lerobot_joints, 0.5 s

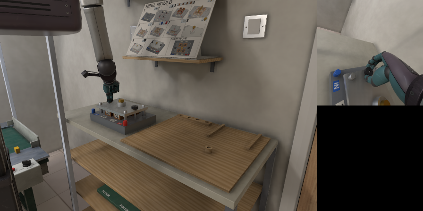R joints -50 83 -6 88 -19 -41 12, 406 424 103, 8 16 -98, 49 85 18, 24, tips 14 28 124, 24 66 125, 6 67 125, -10 40 60, -21 40 54. Torso joints 976. Base. Camera -9 -557 380, 58 76 -29, 80 -60 -1
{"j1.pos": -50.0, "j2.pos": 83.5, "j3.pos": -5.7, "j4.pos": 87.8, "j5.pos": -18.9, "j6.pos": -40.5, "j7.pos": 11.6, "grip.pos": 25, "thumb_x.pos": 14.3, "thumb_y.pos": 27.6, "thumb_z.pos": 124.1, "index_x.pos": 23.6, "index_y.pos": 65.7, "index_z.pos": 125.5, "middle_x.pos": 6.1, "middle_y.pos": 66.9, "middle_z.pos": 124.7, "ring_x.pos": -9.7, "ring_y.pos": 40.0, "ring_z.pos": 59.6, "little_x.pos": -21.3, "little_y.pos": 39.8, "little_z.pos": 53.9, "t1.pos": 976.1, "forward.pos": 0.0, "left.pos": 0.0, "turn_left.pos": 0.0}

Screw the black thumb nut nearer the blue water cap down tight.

{"j1.pos": -69.0, "j2.pos": 84.3, "j3.pos": -10.1, "j4.pos": 84.9, "j5.pos": 55.2, "j6.pos": -33.1, "j7.pos": -3.8, "grip.pos": 9, "thumb_x.pos": 17.6, "thumb_y.pos": 48.4, "thumb_z.pos": 117.8, "index_x.pos": 22.6, "index_y.pos": 54.7, "index_z.pos": 121.9, "middle_x.pos": 6.2, "middle_y.pos": 59.3, "middle_z.pos": 121.8, "ring_x.pos": -9.7, "ring_y.pos": 41.7, "ring_z.pos": 56.2, "little_x.pos": -21.5, "little_y.pos": 41.6, "little_z.pos": 50.9, "t1.pos": 976.1, "forward.pos": 0.0, "left.pos": 0.1, "turn_left.pos": 0.0}
